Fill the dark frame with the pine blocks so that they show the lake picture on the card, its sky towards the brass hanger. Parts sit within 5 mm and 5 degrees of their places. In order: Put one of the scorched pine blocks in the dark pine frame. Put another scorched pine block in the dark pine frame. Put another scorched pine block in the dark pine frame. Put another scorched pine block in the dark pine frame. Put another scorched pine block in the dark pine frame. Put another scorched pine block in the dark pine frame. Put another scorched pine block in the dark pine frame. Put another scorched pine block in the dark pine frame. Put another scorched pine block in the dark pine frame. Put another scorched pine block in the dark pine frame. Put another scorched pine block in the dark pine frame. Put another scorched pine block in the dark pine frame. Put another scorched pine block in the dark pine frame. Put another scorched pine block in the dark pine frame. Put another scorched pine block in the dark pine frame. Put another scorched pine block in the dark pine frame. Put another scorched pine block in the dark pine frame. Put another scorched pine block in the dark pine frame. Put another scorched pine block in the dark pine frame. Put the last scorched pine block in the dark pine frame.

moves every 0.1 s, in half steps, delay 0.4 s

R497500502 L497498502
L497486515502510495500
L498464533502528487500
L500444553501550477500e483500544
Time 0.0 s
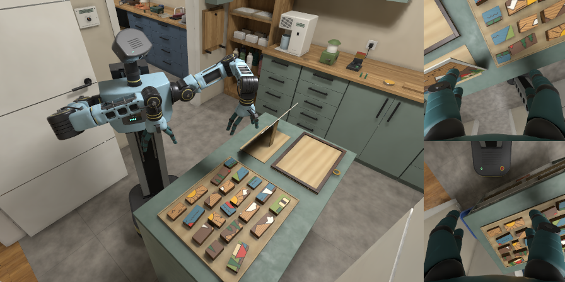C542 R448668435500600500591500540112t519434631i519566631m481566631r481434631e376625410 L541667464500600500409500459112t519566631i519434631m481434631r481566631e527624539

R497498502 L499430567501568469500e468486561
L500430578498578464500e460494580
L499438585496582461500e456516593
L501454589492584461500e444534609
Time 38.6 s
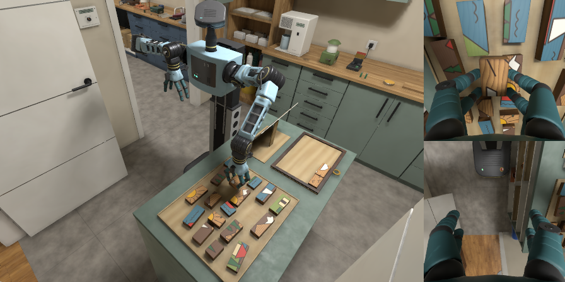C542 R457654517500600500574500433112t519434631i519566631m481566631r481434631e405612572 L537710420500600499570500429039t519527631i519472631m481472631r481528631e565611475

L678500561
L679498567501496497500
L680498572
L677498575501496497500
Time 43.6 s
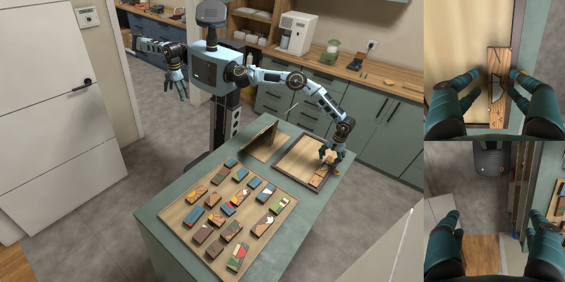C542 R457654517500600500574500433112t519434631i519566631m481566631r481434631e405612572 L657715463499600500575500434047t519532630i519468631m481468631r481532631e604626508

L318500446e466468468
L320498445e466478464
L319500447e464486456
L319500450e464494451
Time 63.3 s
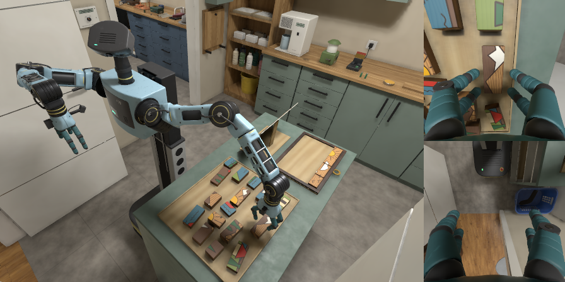C542 R367654420500600500575500434112t519434631i519566631m481566631r481434631e315612475 L560713373500600500571500429049t519533631i519468631m481468631r481532631e515617420

hold
L498510505
hold
hold
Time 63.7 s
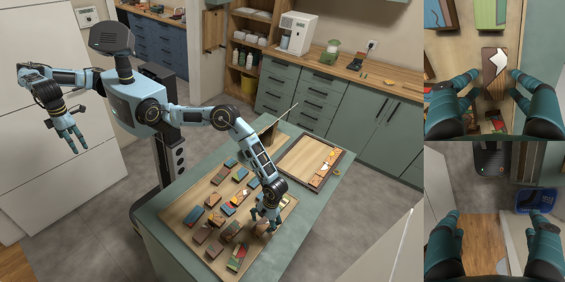C542 R367654420500600500575500434112t519434631i519566631m481566631r481434631e315612475 L560720374499600500570500429052t519534631i519466631m481466631r481534631e516621418

hold
hold
hold
hold
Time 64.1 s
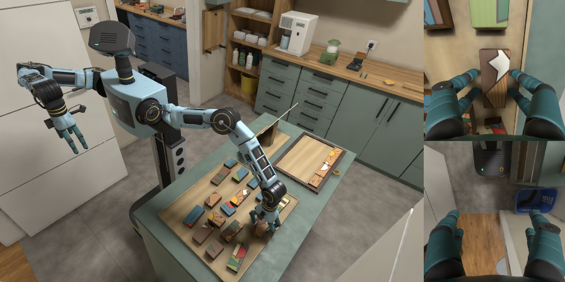C542 R367654420500600500575500434112t519434631i519566631m481566631r481434631e315612475 L560724374499600500570500429052t519535631i519466631m481466631r481534631e516623417

L499500503
hold
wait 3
Lt500495500i500505500m500505500r500495500
L499500503
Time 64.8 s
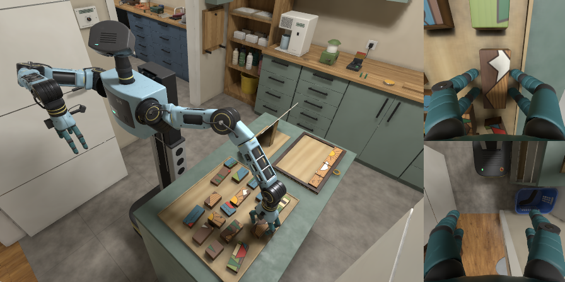C542 R367654420500600500575500434112t519434631i519566631m481566631r481434631e315612475 L560724374500600500570500429052t519535631i519466631m481466631r481534631e516623417

L499498503t500495500i500505500
Lt500495500i500505500m500505500r500496500
L499492503t500495500i500505500m500505500r500496500
L499484503t500501500i500499500r500496500
L499462503t500497499i500506499m500505499r500496500
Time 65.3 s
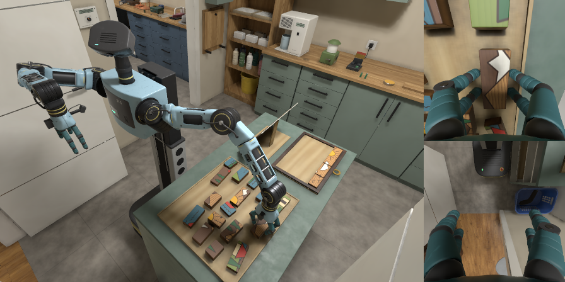C542 R367654420500600500575500434112t519434631i519566631m481566631r481434631e315612475 L560724374500600500570500429045t519530631i519470631m481469631r481531631e516623417

L497442502500498500500t500493498i500512497m500510498r500490498
L489432497500492500500t500489497i500517495m500515496r500485496
L483434491500488500500i500515496
L483454491500488500500
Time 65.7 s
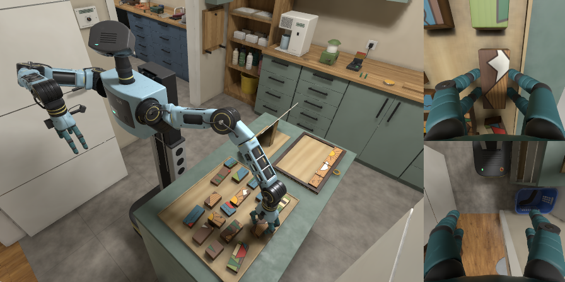C542 R367654420500600500575500434112t519434631i519566631m481566631r481434631e315612475 L560723374500600500570500429043t519529631i519470631m481471631r481529631e516622417

hold
hold
hold
hold
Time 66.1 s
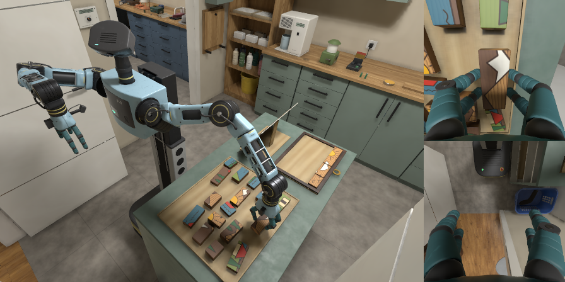C542 R367654420500600500575500434112t519434631i519566631m481566631r481434631e315612475 L558713373500600500573500432039t519528630i519472631m481472631r481528631e515616419

hold
hold
B496500500
B487500500
B476500500
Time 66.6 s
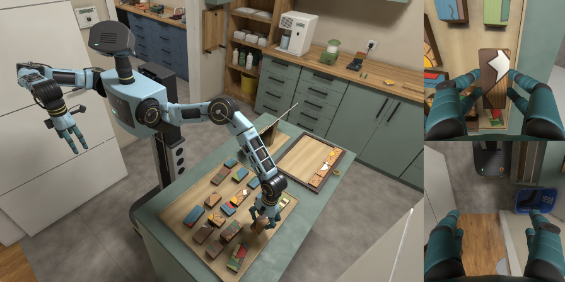C542 R367654420500600500575500434112t519434631i519566631m481566631r481434631e315612475 L558711372500600500575500433039t519528630i519472631m481472631r481528631e514614419

B465500499
B456500499
B448500499
B442500500
